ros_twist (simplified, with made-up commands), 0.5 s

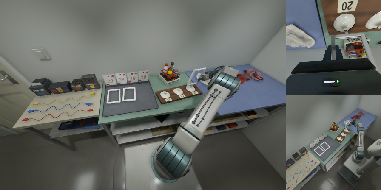R 618 -519 139, 63 9 -78, -13 99 1, 13. Base. Camera 1 137 714, 66 -12 -74, -17 -98 0

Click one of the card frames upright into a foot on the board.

twist: {linear: {x: 0.000, y: -0.004, z: -0.015}, angular: {x: 0.04, y: -0.06, z: 0.05}}
gripper: {position: 0.000}
cmd_vel: {linear: {x: 0.000, y: 0.000}, angular: {z: 0.000}}
